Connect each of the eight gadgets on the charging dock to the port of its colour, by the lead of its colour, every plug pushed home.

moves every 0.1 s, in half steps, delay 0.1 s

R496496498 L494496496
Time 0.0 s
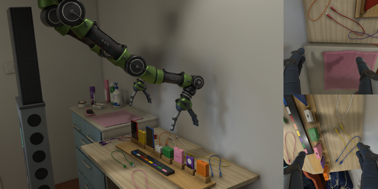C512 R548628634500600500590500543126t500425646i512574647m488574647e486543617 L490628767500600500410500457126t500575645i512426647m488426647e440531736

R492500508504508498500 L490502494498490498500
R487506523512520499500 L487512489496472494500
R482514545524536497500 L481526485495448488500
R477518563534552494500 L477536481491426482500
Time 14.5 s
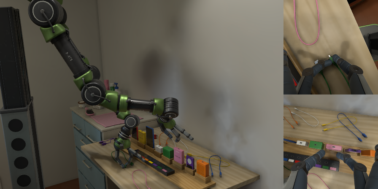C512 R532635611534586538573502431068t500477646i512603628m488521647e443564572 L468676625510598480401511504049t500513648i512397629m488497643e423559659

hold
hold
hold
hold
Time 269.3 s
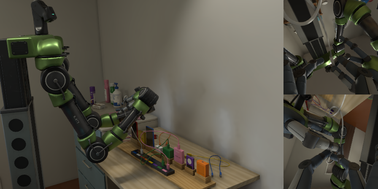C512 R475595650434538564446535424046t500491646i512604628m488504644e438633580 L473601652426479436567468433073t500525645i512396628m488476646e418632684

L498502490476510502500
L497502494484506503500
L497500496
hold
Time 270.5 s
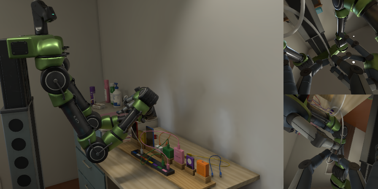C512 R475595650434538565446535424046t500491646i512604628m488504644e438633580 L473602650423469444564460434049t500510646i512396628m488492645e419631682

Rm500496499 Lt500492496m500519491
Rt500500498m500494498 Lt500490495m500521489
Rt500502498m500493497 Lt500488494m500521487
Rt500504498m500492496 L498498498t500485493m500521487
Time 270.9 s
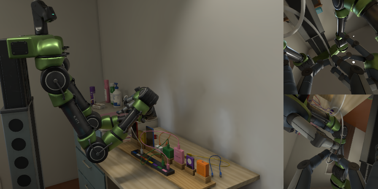C512 R475595649434538564446535424047t500489645i512604628m488503643e438633580 L473602650423469444564460434048t500510645i512396628m488494645e419631682

R496498501t500506499
hold
hold
Rt500486499m500515502
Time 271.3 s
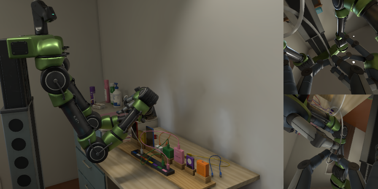C512 R475595650434538565446535424046t500490646i512604628m488504643e438633580 L473601650423469444564460434047t500509645i512396628m488494645e419631682

Rt500486497m500514501
Rt500488496m500514501
Rt500495500m500516502 Lt500497500m500506498
Rt500501502m500509502 Lt500495499m500508496
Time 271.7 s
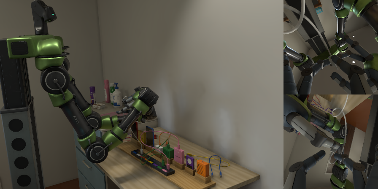C512 R475595650434538564446535424067t500477643i512604628m488518644e438633580 L473602650423469444564460434048t500510645i512396628m488494644e419631682

Rm500504502 Lt500493498m500511494
Lt500490496m500514492
Lt500488495m500517490
Rm500500501 Lt500486494m500520489
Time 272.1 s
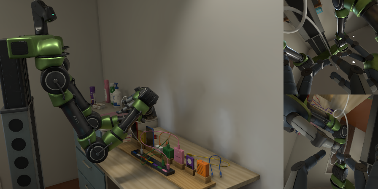C512 R475595650434538564446535424066t500479645i512604628m488521646e438633580 L473602650423469444564460434048t500510646i512396628m488494644e419631682

hold
hold
Lt500498498m500504498
Lt500496497m500507497
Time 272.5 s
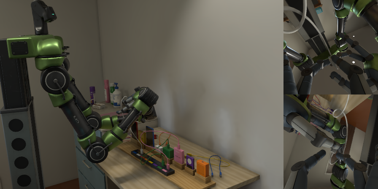C512 R475595650434538564446535424066t500479645i512604628m488520646e438633580 L473602650423469444564460434048t500510646i512396628m488494644e419631682

R502492500500502500500 L496502503503498493500t500494496m500510496
R512476498500510500500 L490508510509490480500t500491496m500514494
R519458505498522500500 L487516519520476464500t500489495m500517492
R518450523494536499500 L488530526532456450500t500487495m500519490
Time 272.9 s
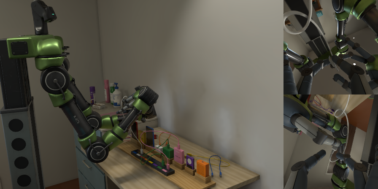C512 R477592650437538568442534426066t500479645i512604628m488521647e439633580 L472603651424479439563457436048t500510645i512396628m488494644e418632683

R514454544487548496500 L495540531537436443500
R507470564480554491500 L509548527535418443500
R504488570476558488500 L521548517524408449500
R505506564469560485500 L533542502509402458500
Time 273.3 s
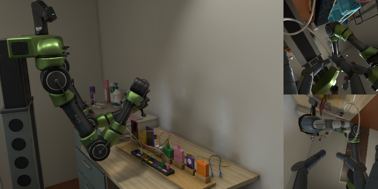C512 R480586659461548578423530443066t500479645i512604628m488521647e439632585 L474612655456514411572446456048t500510645i512396628m488495644e406636686

R507518550465562484500 L535536492492400467500
R509522531463562486500 L532532484479402475500
R508524511464564490500 L522534486473404482500
R508528488465566496500 L508544490470406493500
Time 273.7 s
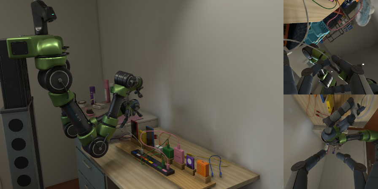C512 R482590666489564576411527464066t500479645i512604628m488521647e436632591 L481617654508512401574432498047t500510645i512396628m488495644e388640681

R504536467468570504500 L496562499474408504500
R497550448470576513500 L481584505481412518500
R488570433473580521500 L471600507488424526500
R476596423474578525500 L468598502495442531500
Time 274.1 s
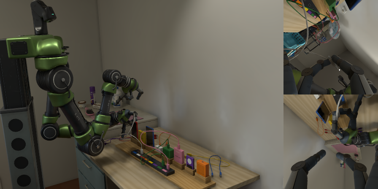C512 R483598659518578559402519505066t500479645i512604628m488521647e427633596 L481629654562501421562438548047t500510645i512396628m488495644e351636671

R470612424474570527500 L477580496501462528500
R468618433474556523500 L492548491503478518500
R473608448477540518500 L504522489
R480586467482524513500 L508506490502496502500
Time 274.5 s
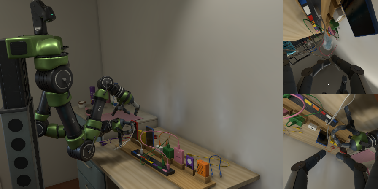C512 R478618647525588540408509538066t500479645i512604628m488521647e417638588 L479640654574510433560445558047t500510645i512396628m488495644e342633674

R489560484489512508500 L507498493
R495532493
hold
hold
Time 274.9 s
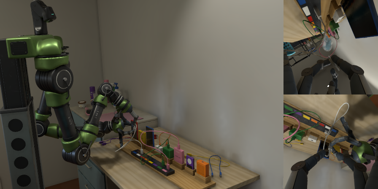C512 R477625645523591535410507542066t500479645i512604628m488521647e414639585 L480640653574510434560445558047t500510645i512396628m488495644e342633675

hold
hold
Rt500487501
R498500500
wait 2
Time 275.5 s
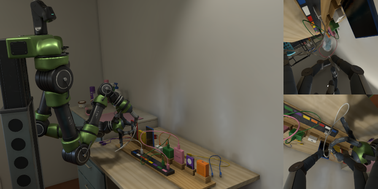C512 R477626645523591534410507542077t500468646i512604628m488521647e414639585 L480640653574510434560445558047t500510645i512396628m488495644e343633675

hold
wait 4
R503514504
R508530509
R513540514500498498500
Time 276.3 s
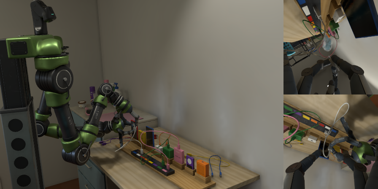C512 R477627646523591534410507542079t500466646i512604628m488521647e413639584 L480640653574510434560445558047t500510645i512396628m488495644e343633675

R513538514
R513534514
R510528512
R506518509
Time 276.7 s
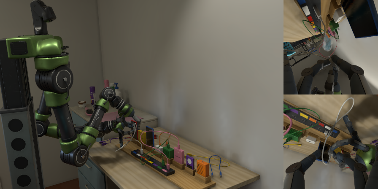C512 R479633648524591534409508541079t500466646i512604628m488521647e412639582 L480640653574510434560445558047t500510645i512396628m488495644e343633675

hold
R498502500
hold
hold
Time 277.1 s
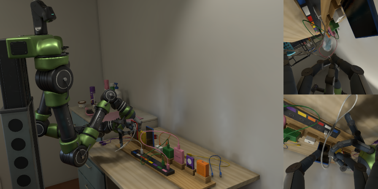C512 R480635649524591534409508541079t500466646i512604628m488521647e412639582 L480640653574510434560445558047t500510645i512396628m488495644e343633675

hold
R500498500502504500500
R500498502504508499500
R500498502504508499500
